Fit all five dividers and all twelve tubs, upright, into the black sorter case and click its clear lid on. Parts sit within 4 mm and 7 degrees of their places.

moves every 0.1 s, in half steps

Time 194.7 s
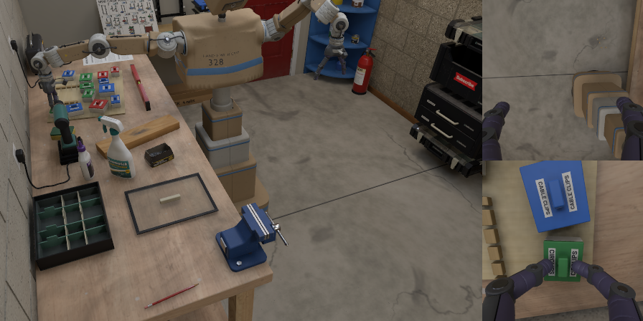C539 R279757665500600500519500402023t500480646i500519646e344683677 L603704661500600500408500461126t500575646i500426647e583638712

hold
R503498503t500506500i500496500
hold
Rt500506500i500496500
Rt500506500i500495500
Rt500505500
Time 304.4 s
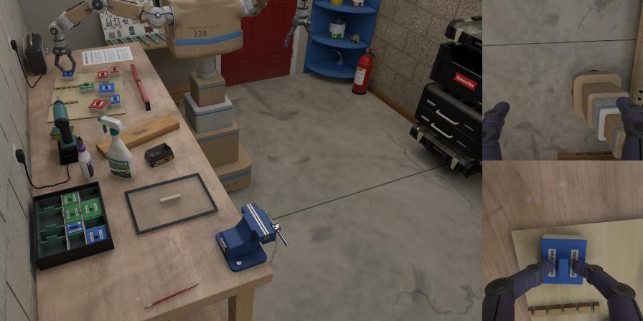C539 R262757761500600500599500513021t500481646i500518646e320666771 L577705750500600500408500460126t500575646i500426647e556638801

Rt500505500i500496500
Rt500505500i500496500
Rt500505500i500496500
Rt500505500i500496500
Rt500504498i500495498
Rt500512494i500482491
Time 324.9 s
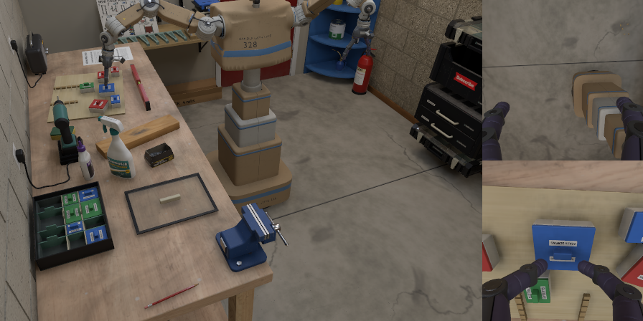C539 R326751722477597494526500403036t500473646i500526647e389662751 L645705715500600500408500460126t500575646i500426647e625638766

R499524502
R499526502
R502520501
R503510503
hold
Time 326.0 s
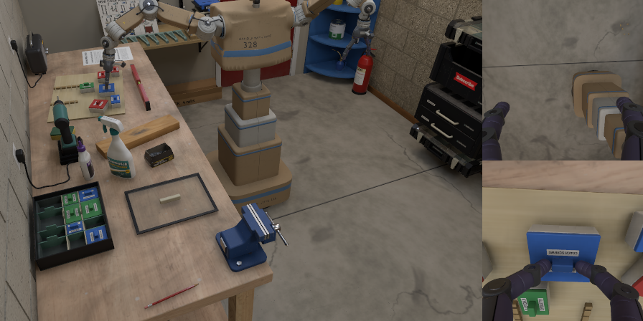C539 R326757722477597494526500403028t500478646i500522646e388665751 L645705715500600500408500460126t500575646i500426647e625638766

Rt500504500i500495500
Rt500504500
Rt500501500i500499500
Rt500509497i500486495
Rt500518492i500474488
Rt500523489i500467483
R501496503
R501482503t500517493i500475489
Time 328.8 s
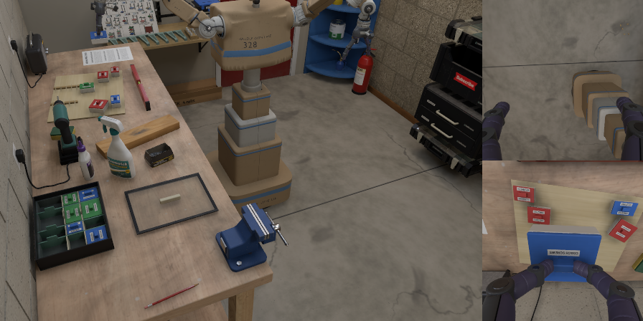C539 R323692741477597492533500406019t500482645i500518646e400642745 L645705715500600500408500460126t500575646i500426647e625638766

hold
B502500500
B505499500
B508497500
R502496501 B512495500
B516495500
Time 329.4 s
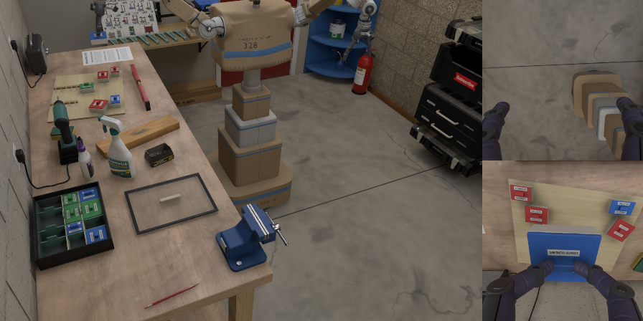C539 R323692738477597492533500406019t500482645i500518646e400643742 L645705712500600500408500460126t500575646i500426647e625638762

B520494500
B523492500
B527491500
B531490501
B534489501
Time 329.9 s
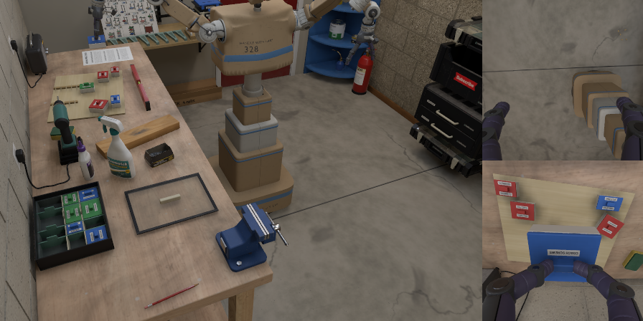C539 R324692725477597492533500406019t500482645i500518646e402643729 L646705699500600500408500460126t500575646i500426647e626638750

B537488500
B540487500
B543486500
B545485501
B547485501
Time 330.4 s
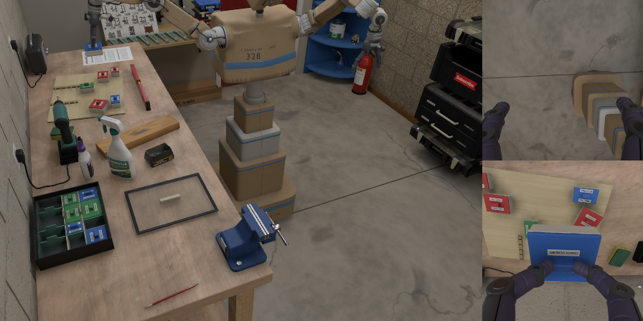C539 R326692703477597492534500406019t500482645i500518646e404642707 L648705677500600500408500460126t500575646i500426647e628638728

B548484500
B550483500
B553483500
B554483501
B556482501
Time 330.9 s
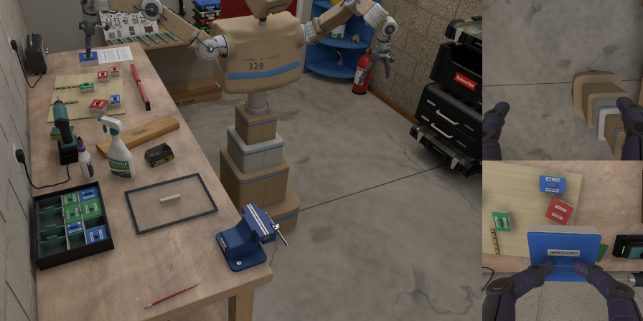C539 R329692675477597492534500406019t500482645i500518646e406642679 L651705650500600500408500460126t500575646i500426647e631638701

B556481500
B558481500
B558481501
B559481501
B558481500
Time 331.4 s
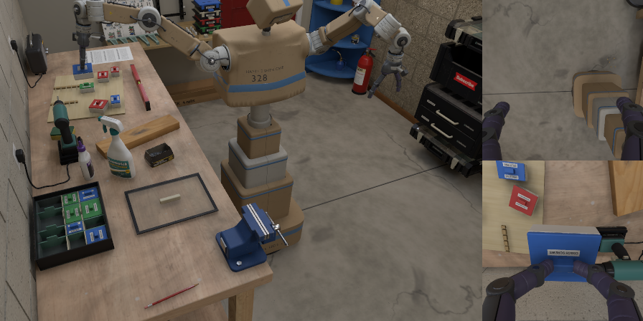C539 R332692644477597492534500406019t500482645i500518646e409642649 L654705620500600500408500460126t500575646i500426647e634638671

B558481500
B557481501
B557481501
B556482500
B555482500
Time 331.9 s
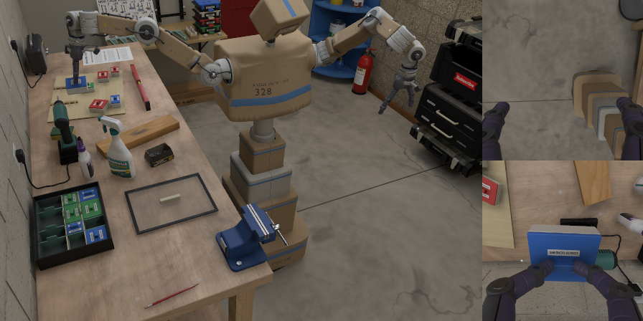C539 R335692613477597492534500406019t500482645i500518646e412642618 L657705589500600500408500460126t500575646i500426647e637638640

B553483500
B550484501
B550484501
B548484500
B545485500
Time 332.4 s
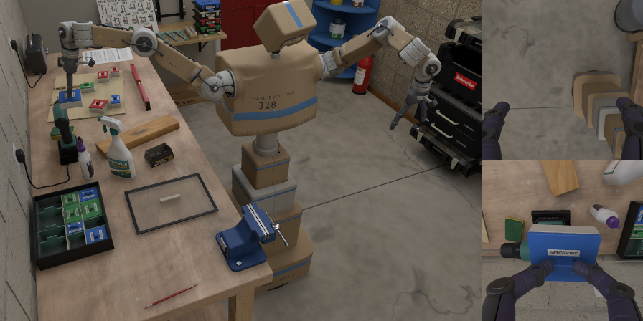C539 R338692586477597492534500406019t500482645i500518646e415643591 L660704562500600500409500460126t500575646i500426647e639638613

B541486500
B540487500
B537488500
B534489501
B530490501
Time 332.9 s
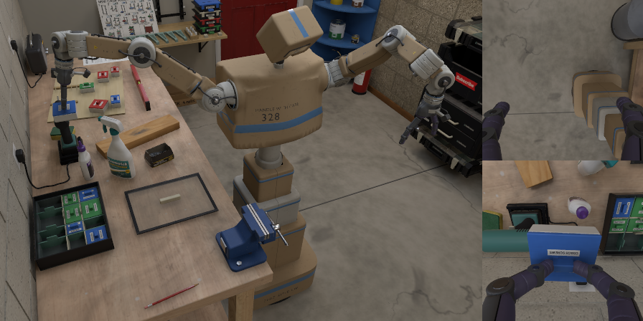C539 R340692565477597492534500406019t500482645i500518646e417642570 L662705542500600500409500460126t500575646i500426647e641638593

B528491500
B524492500
B520493500
B516495500
B513496500
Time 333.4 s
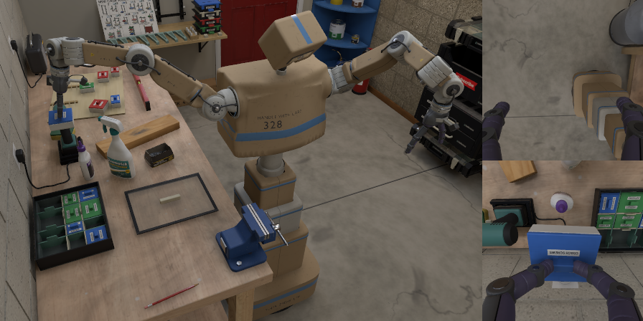C539 R341692552477597492534500406019t500482645i500518646e418642558 L663705530500600500409500460126t500575646i500426647e643638581

B509497500
B505498500
hold
hold
hold
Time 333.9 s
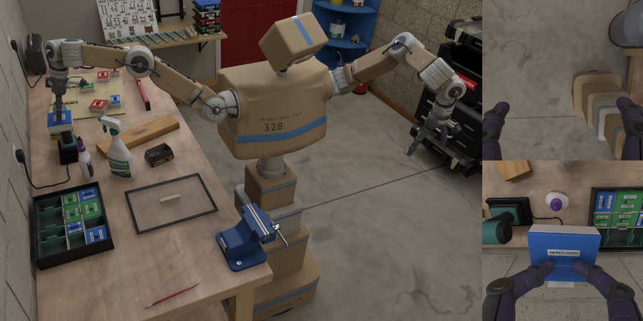C539 R341692550477597492534500406019t500482645i500518646e419643555 L663704527500600500409500459126t500575646i500426647e643638578

R502504490
R501516475
R498534454500498500500
R495546438
R495560421
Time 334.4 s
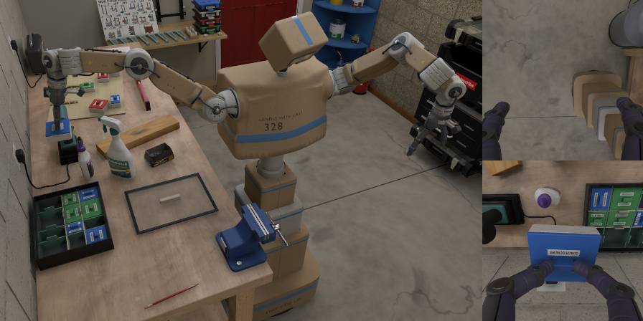C539 R341699541477597492535500406019t500482645i500518646e417644552 L663705527500600500409500460126t500575646i500426647e643638578

R495568409497496501500
R494576400
R493574402499496502500
R494574400499496502500
R493576397497496501500
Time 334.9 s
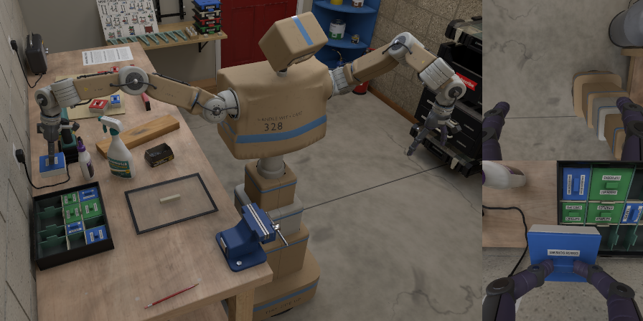C539 R339718515477597491538501407019t500482645i500518646e413655540 L663705527500600500409500459126t500575646i500426647e643638578

R492574399
R493574402497496501500
R493566414
R494558430
R497546456
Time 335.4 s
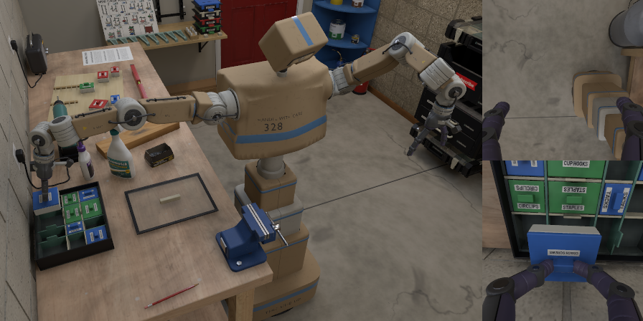C539 R338737492477597491539500408019t500482645i500518646e412675524 L663705527500600500409500460126t500575646i500426647e643638578

R498532476
R499514491
R500502500497498501500
hold
hold
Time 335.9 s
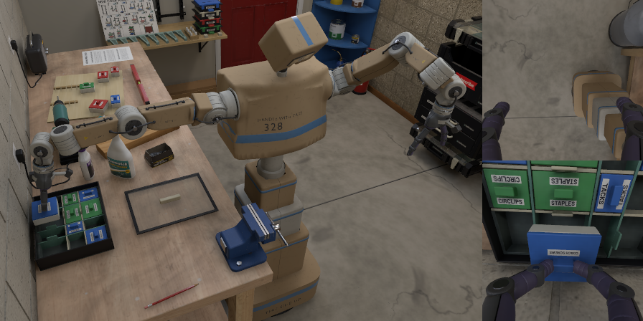C539 R337742488477597489540500408019t500482645i500518646e412681523 L663705527500600500409500459126t500575646i500426647e643638578

hold
hold
R505494504
R506494502
hold
hold
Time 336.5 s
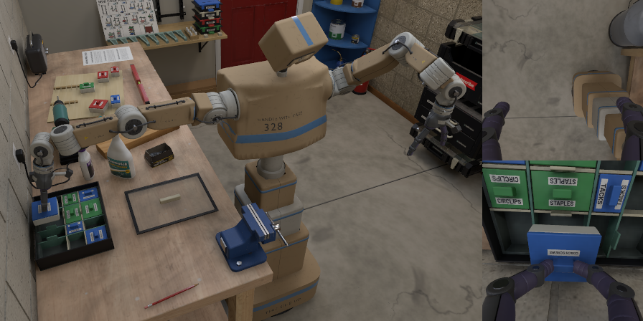C539 R337742488477597489540500408019t500482645i500518646e412680523 L663705527500600500409500459126t500575646i500426647e643638578

hold
R505500510
R507504515
R508508514
R505512508
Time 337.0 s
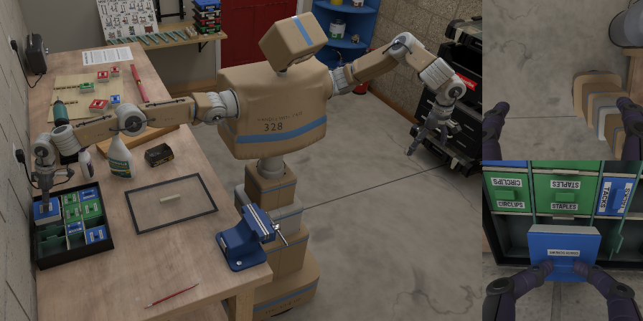C539 R338744489477597489540499409019t500482645i500518646e412678523 L663705527500600500409500460126t500575646i500426647e643638578

R502518505
R502524505
R503530503
R503536503
R502536505
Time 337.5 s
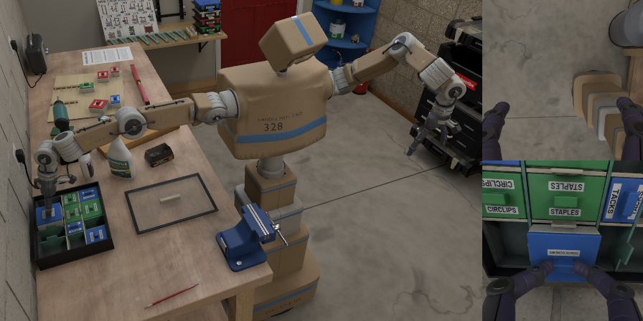C539 R338752489477597489540500408019t500482645i500518646e411682524 L663705527500600500409500460126t500575646i500426647e643638578

R504532506
R503522503
R503512503
hold
hold
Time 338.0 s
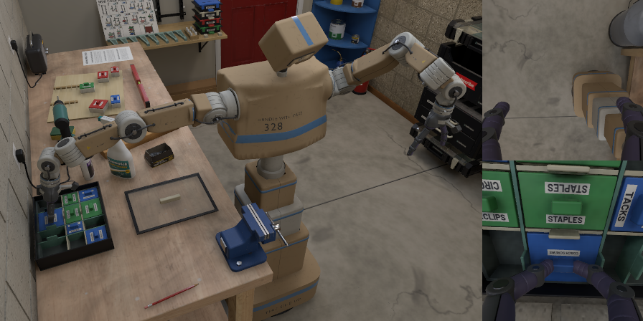C539 R338758489477597489540500408019t500482645i500518646e411685524 L664705527500600500409500459126t500575646i500426647e643638578

R502498505t500516494i500474488
Rt500506498i500490497
Rt500499500i500501500
Rt500497500i500503500
Rt500497500i500503500
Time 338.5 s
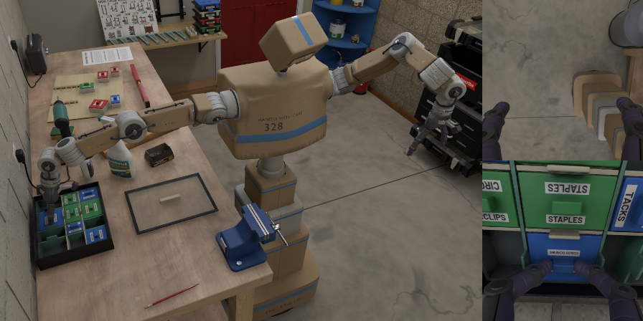C539 R338758489477597489540499408025t500480645i500521646e411686524 L664705527500600500409500459126t500575646i500426647e643638578

hold
Rt500498500
hold
R503494503t500498500
R503480503i500502500
R505460504
R509434505501500498500i500501500
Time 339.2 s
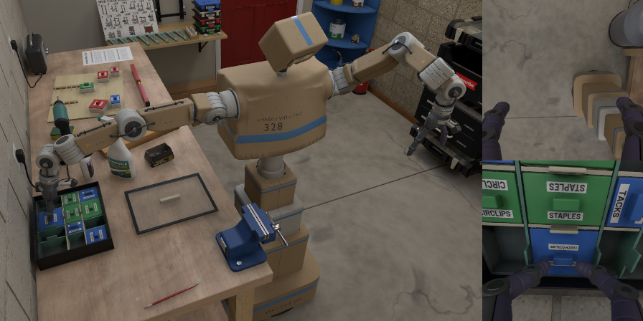C539 R338753489477597489540499408029t500477645i500523646e411684524 L663704527500600500409500460126t500575646i500426647e643638578

R516416508
R534402517501502496500t500499501
R558398528503504492500e518382526
R576392536506506489500e527376537
R581392540507506488500e536388536
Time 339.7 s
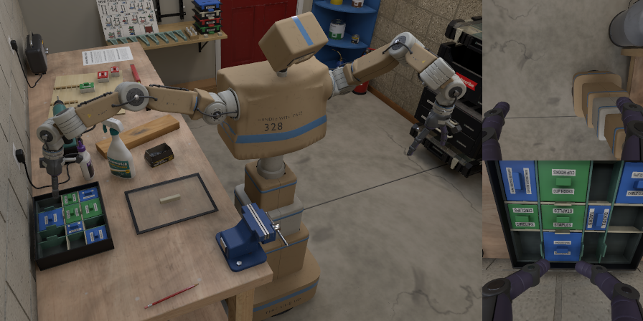C539 R350729494481598492538499407030t500476646i500523646e415660529 L664705527500600500409500459126t500575646i500426647e643638578

R577400535507504488500
R566416529504504489500
R550438520503504491500
R534456517
R518476509
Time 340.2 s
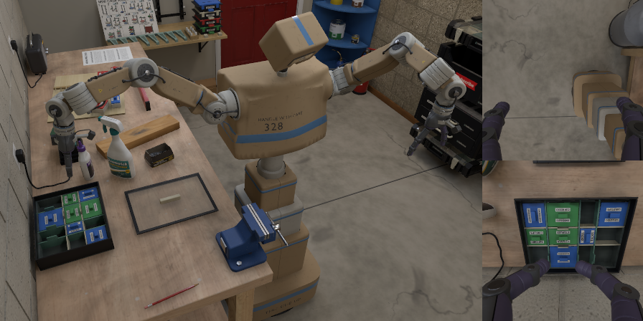C539 R363713500487599495535499406030t500476646i500523646e422643536 L663705527500600500409500460126t500575646i500426647e643638578

hold
R503496503501500498500
hold
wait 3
R501498503
R499498502
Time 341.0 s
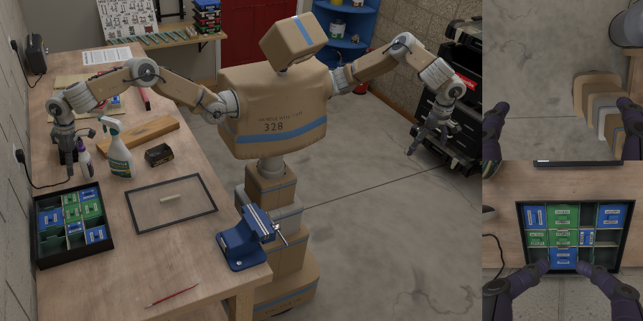C539 R363712500488599495535500406030t500476646i500523646e423642535 L664705527500600500409500459126t500575646i500426647e643638578

hold
hold
hold
B499500500
B495501500
B489502500
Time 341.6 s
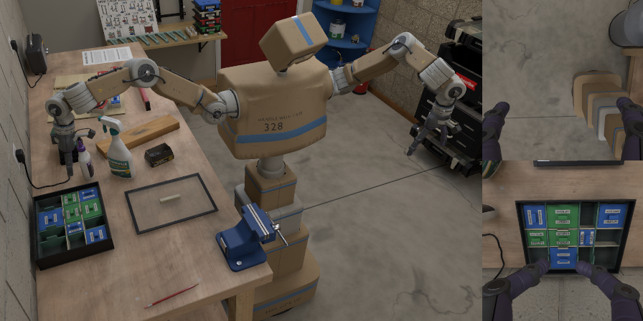C539 R363712500488599495535500406030t500476646i500523646e423643536 L663705527500600500409500460126t500575646i500426647e643638579

B483503500
B477504500
B472504500
B466505500
B459507500
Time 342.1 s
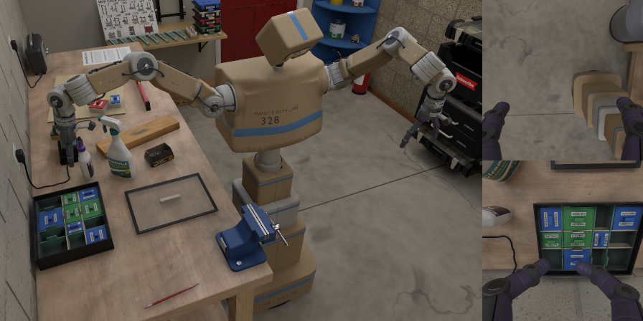C539 R359712513488599495535500406030t500476646i500523646e419643548 L660705540500600500409500459126t500575646i500426647e640637591

B455508500
B449508500
B446509500
B441510500
B437510500
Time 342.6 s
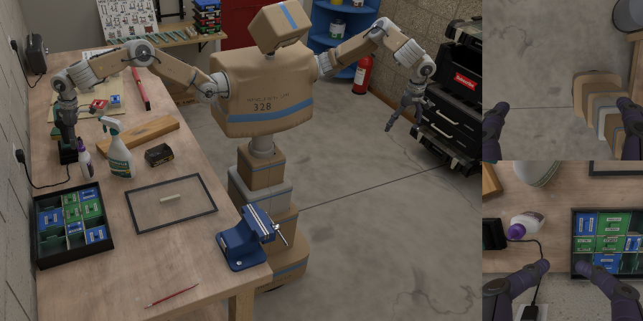C539 R353712538488599495535500406030t500476646i500523646e413643574 L654704565500600500409500459126t500575646i500426647e633638617

B433511500
B430512500
B428512500
B425512500
B424512500
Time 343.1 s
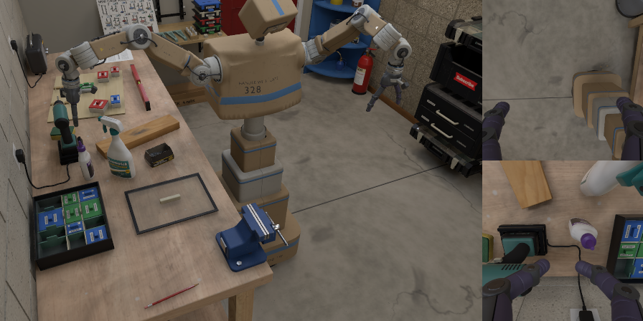C539 R344712573488599495535500406030t500476646i500523646e404643608 L645704600500600500409500459126t500575646i500426647e624638651

B422513500
B424513500
B421513500
B423512500
B424512501
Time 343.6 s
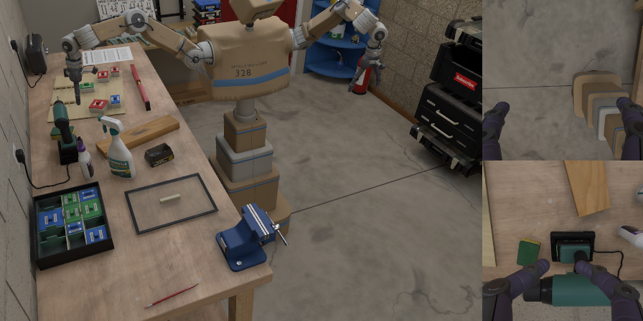C539 R334712612488599495535499406030t500476646i500523646e394643647 L634704640500600500409500459126t500575646i500426647e614638690

B423513501
B426513500
B427512500
B430511500
B434511500
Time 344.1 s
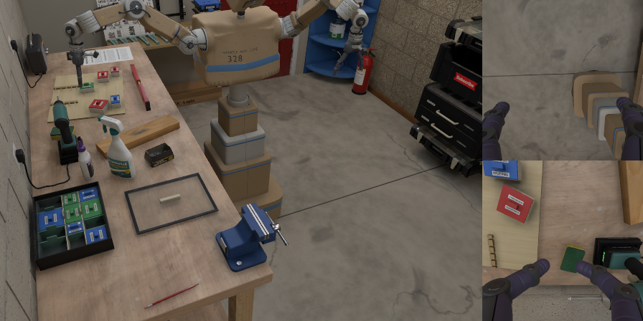C539 R324712649488599495535499406030t500476646i500523646e384643684 L625704677500600500409500459126t500575646i500426647e604638727

B437511500
B440510500
B445509500
B450508500
R502498501 B454508500
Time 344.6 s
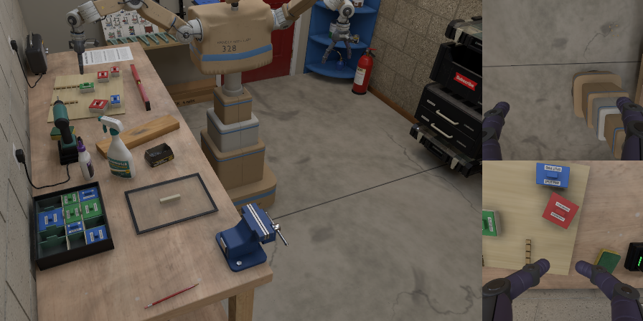C539 R317712678488599495535499406030t500476646i500523646e377643713 L617704705500600500409500459126t500575646i500426647e597638756

B459507500
B465506500
B472504500
B477504500
B483503500
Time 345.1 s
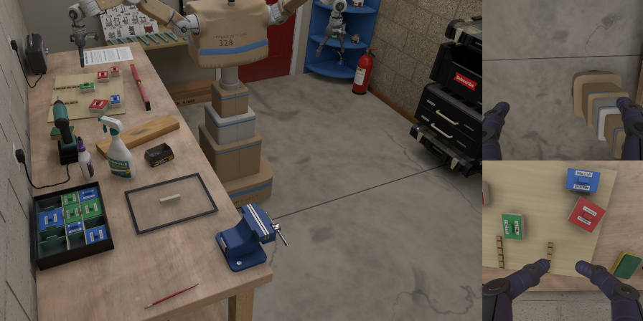C539 R312712694488599495535499406030t500476646i500523646e372643729 L613705722500600500409500459126t500575646i500426647e592638772

B489502500
hold
hold
hold
R498508512
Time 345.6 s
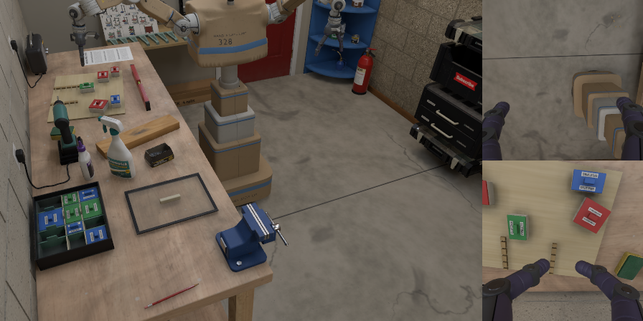C539 R312712697488599495535500406030t500476646i500523646e372643732 L612705724500600500409500459126t500575646i500426647e592638775

R490520526501502498500
R486538539501502496500
R480554548502502494500
R474572561503502492500
R468582569503504492500
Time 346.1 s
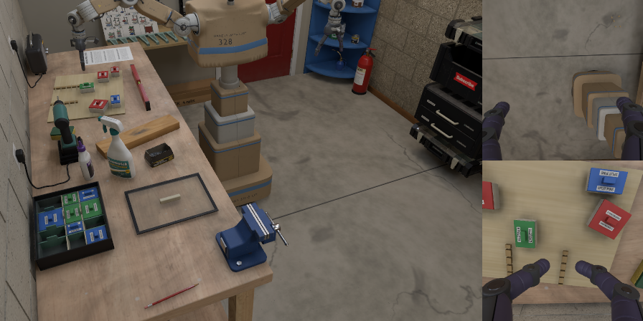C539 R307724706492600497534500406030t500476646i500523646e366649737 L612705724500600500409500459126t500575646i500426647e592638775

R466588575503504492500
R468586576503504492500
R471578568503504492500
R478564554504504495500
R484550539
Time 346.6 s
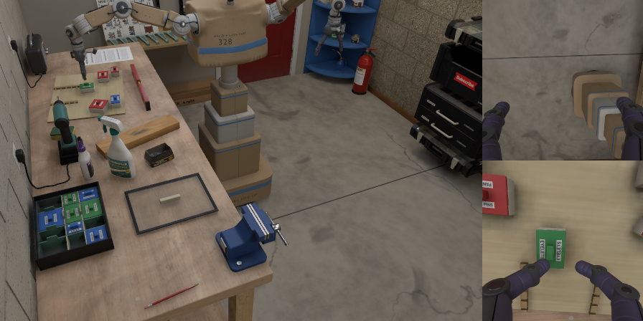C539 R299746723500600499530499405030t500476646i500523646e357664741 L612705725500600500409500459126t500575646i500426647e592638775

R490534526
R495516513500500500500
hold
hold
R501496503
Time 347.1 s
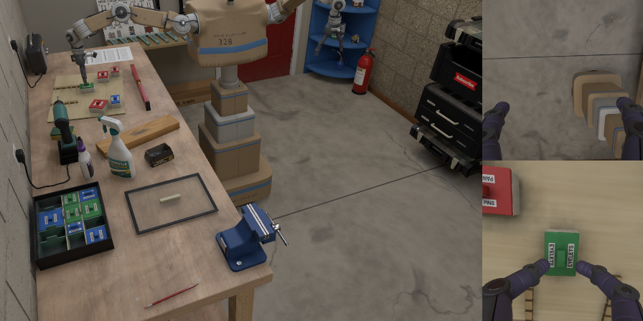C539 R298751726500600500530500405030t500476646i500523646e356668741 L612705724500600500409500459126t500575646i500426647e592638775

hold
hold
R501496504
hold
R501496504
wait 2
R501512503t500504500i500496501
R501526503t500506498i500492498
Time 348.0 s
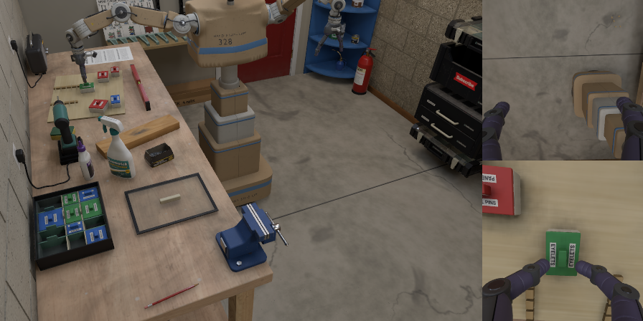C539 R297751727500600500530500405029t500477646i500523646e355669742 L612705724500600500409500459126t500575646i500426647e592638775

R501530503t500503500i500497500
R501522503t500507498i500491497
R503510503t500499501i500501501
R503502503i500502501
hold
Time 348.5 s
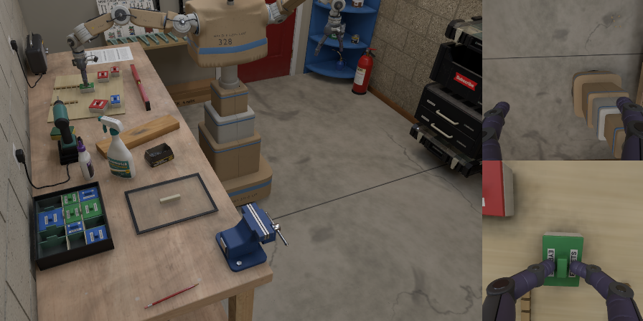C539 R298757726500600500530500405019t500482646i500517646e355672742 L612705724500600500409500459126t500575646i500426647e592638775

hold
Rt500504500i500496500
Rt500505500
Rt500505500i500496500
Rt500505500i500496500
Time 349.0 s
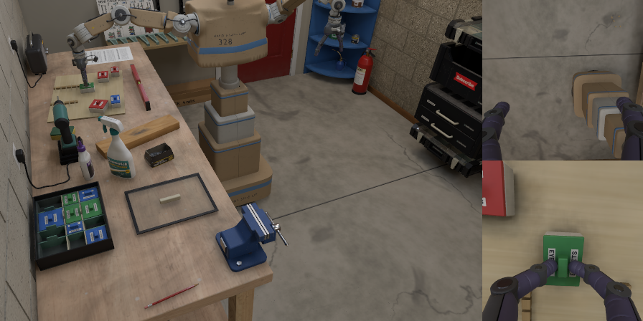C539 R297757727500600500530500405012t500486646i500515646e355672742 L612705724500600500409500459126t500575646i500426647e592638775

Rt500505500i500496500
Rt500501500i500496500
Rt500504498i500494498
Rt500513494i500482491
Rt500521489i500472484
Rt500523488i500469482
R501494503i500469482
R501480503
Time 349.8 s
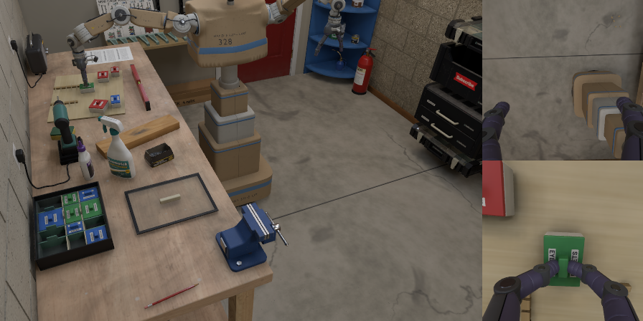C539 R298757726500600500530500405006t500489645i500511646e355672742 L612705724500600500409500459126t500575646i500426647e592638775

R501460503
R501432503500502500500
R501406504
R501382504
R503370503
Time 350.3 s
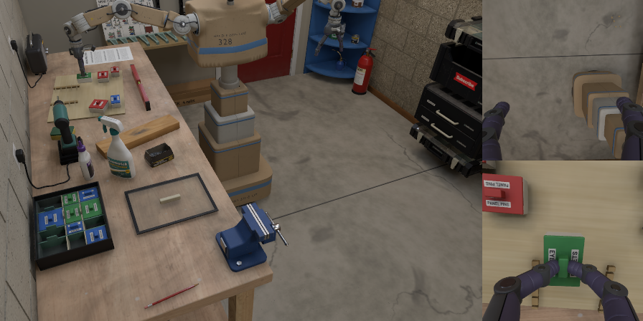C539 R297739727500600500529500404006t500489645i500511646e358662740 L612705724500600500409500459126t500575646i500426647e592638775

R504362501500498500500
R506368502500494500500
R516384502499476497500
R527400501499456497500
R538402501498434499500
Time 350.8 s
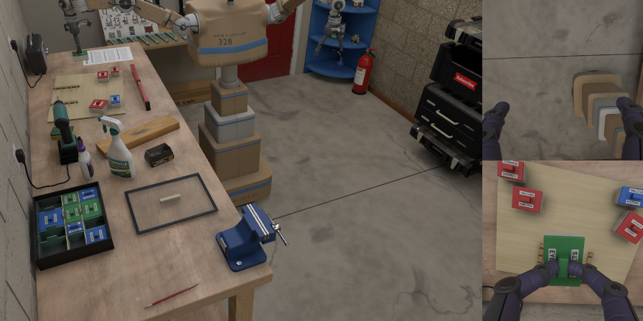C539 R300708726500600500544500410006t500489645i500511646e364650737 L612705724500600500409500459126t500575646i500426647e592638775

R546400502498422499500
R546404502500424500500
R540416500501432498500
R530438500499450497500
R520456503499466497500
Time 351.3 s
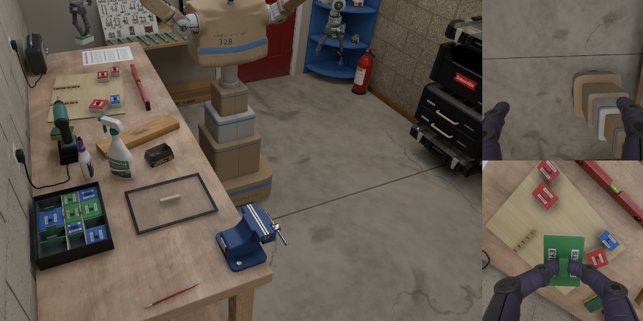C539 R310687726500600500587500451006t500489645i500511646e375637739 L613705724500600500409500459126t500575646i500426647e592638775

R511474504498482499500
hold
hold
hold
R501498503500500500500
B501500500
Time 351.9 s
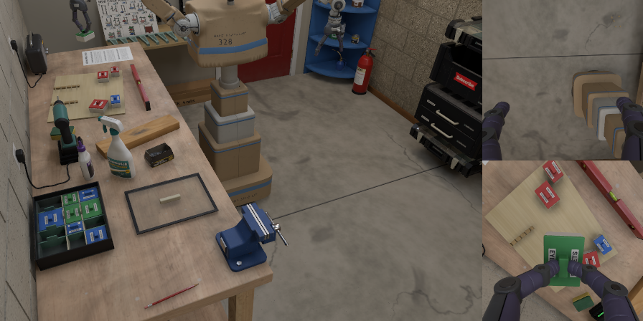C539 R311684726500600500591500458006t500489645i500511646e376636739 L612705724500600500409500459126t500575646i500426647e592638775

B503499500
B507499500
R501496503 B510498500
B513498500
B516497500
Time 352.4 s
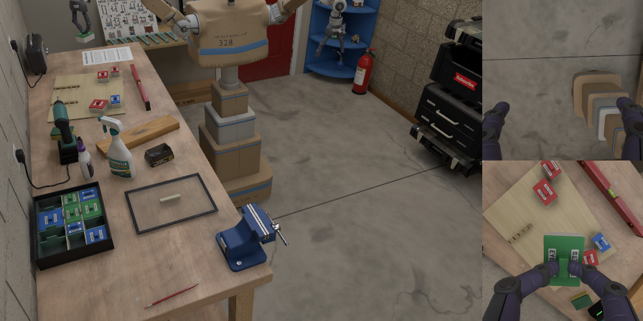C539 R312684722500600500591500458006t500489645i500511646e377636736 L613705721500600500409500459126t500575646i500426647e592638771

B520497500
B523496500
B525496500
B527495500
B530495500
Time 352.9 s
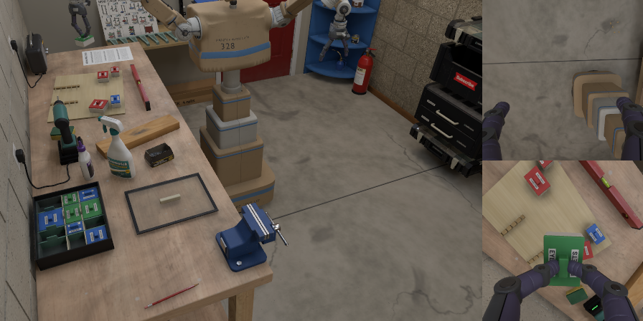C539 R315684710500600500591500458006t500489645i500511646e380636724 L616705709500600500409500459126t500575646i500426647e595638760

B533495501
B536494501
B539493500
B540493500
B543493500
